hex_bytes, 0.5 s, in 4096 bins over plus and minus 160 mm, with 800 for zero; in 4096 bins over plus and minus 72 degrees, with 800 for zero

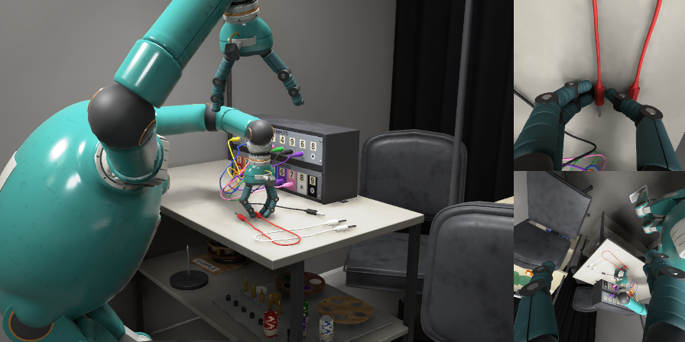R -1 98 968, 15 94 31, -96 7 26, 126, tips 0 -75 146, 12 74 147, -12 74 147. L 3 473 1483, -2 100 7, -91 1 -42, 18, tips 0 18 145, 12 -19 147, -12 -16 147. Base. Camera 490, 0 23 97, 100 0 0

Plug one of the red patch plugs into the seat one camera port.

800800800800800800000800800800800800800800800800800800800800800800ED18007F080480082B8038008227FF800800800
